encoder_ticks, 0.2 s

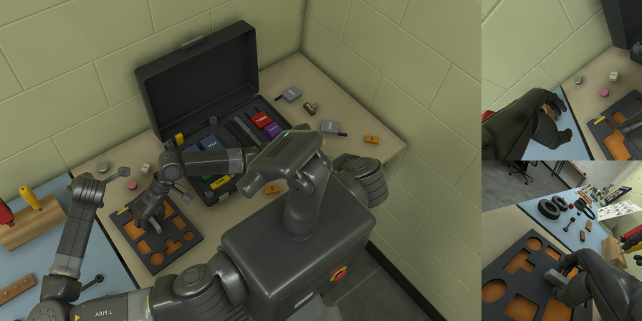R joints 54 -2 -68 73 67 -65 -32, 401 179 36, 0 0 -100, -7 100 0, 26, tips 15 26 124, 24 68 125, 6 67 125, -10 40 66, -22 39 60. L joints 55 59 -53 110 49 -74 45, 504 289 152, 0 0 -100, -100 0 0, 34, tips 15 -22 124, 24 -71 125, 6 -71 125, -10 -40 66, -21 -39 59. Torso joints 353. Base. Camera -258 328 1268, 46 -33 -82, -59 -81 0
2662,2023,1275,2875,2807,1303,1684,26,15,26,124,24,68,125,6,67,125,-10,40,66,-22,39,60,2675,2716,1440,3296,2607,1210,2565,34,15,-22,124,24,-71,125,6,-71,125,-10,-40,66,-21,-39,59,353,0,0,2048

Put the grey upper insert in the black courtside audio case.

2662,2024,1269,2873,2810,1310,1683,18,15,29,124,24,64,125,6,62,125,-10,40,66,-21,39,60,2676,2716,1440,3297,2608,1209,2565,35,15,-21,124,23,-71,125,6,-71,125,-10,-41,66,-21,-39,60,353,0,0,2048
